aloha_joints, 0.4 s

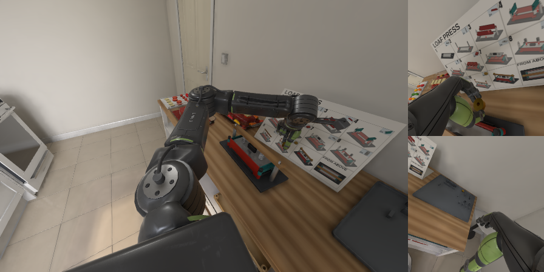R joints 155 72 -91 123 -68 107 -126, 281 -286 365, 0 0 -100, 100 0 0, 96, tips 15 -12 123, 21 106 124, 4 106 125, -12 107 122, -28 104 102. L joints 105 65 -98 106 61 -88 82, 512 376 133, 0 0 -100, -76 -66 0, 23, tips 15 -25 124, 24 -63 125, 6 -63 125, -10 -43 56, -22 -42 51. Torso joints 396. Base. Head 71 37. Camera 50 82 499, 26 75 -61, 94 -33 0
[1.826, 1.129, -1.715, 1.853, 1.060, -1.529, 1.432, 0.24, 0.015, -0.025, 0.124, 0.024, -0.063, 0.125, 0.006, -0.063, 0.125, -0.010, -0.043, 0.056, -0.022, -0.042, 0.051, 2.712, 1.260, -1.585, 2.146, -1.183, 1.866, -2.199, 1.00, 0.015, -0.012, 0.123, 0.021, 0.106, 0.124, 0.004, 0.106, 0.125, -0.012, 0.107, 0.122, -0.028, 0.104, 0.102, 0.396, 0.000, 0.000, 0.000, 1.237, 0.649]

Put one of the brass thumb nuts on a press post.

[1.879, 1.161, -1.670, 1.649, 1.042, -1.735, 1.489, 0.08, 0.017, -0.037, 0.121, 0.022, -0.056, 0.123, 0.006, -0.059, 0.123, -0.010, -0.043, 0.056, -0.021, -0.042, 0.051, 2.712, 1.260, -1.585, 2.145, -1.184, 1.867, -2.200, 1.00, 0.015, -0.012, 0.123, 0.021, 0.106, 0.124, 0.004, 0.106, 0.125, -0.013, 0.107, 0.122, -0.028, 0.104, 0.102, 0.396, 0.000, 0.000, 0.000, 1.236, 0.650]
